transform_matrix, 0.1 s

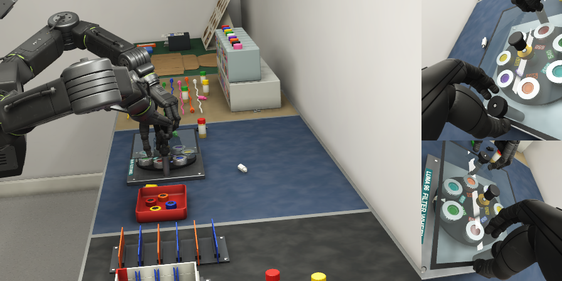R 433 -73 82, 0 0 -100, 71 71 0, 37, tips 12 15 104, 20 64 105, 7 67 106, -8 34 56, -18 33 50. L 491 114 82, 0 0 -100, -64 77 0, 36, tips 13 -15 105, 20 -64 106, 5 -64 105, -8 -34 55, -18 -33 50. Base. Camera 200 -1726 604, 21 93 -29, 97 -24 -7
right matrix: -0.709 0.705 -0.004 0.433 0.705 0.709 -0.001 -0.073 0.001 -0.004 -1.000 0.082; gripper: 0.037; thumb: 0.012 0.015 0.104; index: 0.020 0.064 0.105; middle: 0.007 0.067 0.106; ring: -0.008 0.034 0.056; little: -0.018 0.033 0.050
left matrix: -0.768 -0.641 -0.001 0.491 -0.641 0.768 0.003 0.114 -0.001 0.003 -1.000 0.082; gripper: 0.036; thumb: 0.013 -0.015 0.105; index: 0.020 -0.064 0.106; middle: 0.005 -0.064 0.105; ring: -0.008 -0.034 0.055; little: -0.018 -0.033 0.050
base: 0.000 0.000 0.000

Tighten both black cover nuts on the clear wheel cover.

right matrix: -0.709 0.706 -0.001 0.454 0.706 0.709 0.001 -0.082 0.001 0.000 -1.000 0.083; gripper: 0.036; thumb: 0.013 0.015 0.104; middle: 0.006 0.064 0.105; ring: -0.008 0.034 0.055; little: -0.018 0.033 0.049
left matrix: -0.768 -0.641 -0.001 0.491 -0.641 0.768 0.004 0.114 -0.002 0.003 -1.000 0.082; index: 0.020 -0.065 0.105
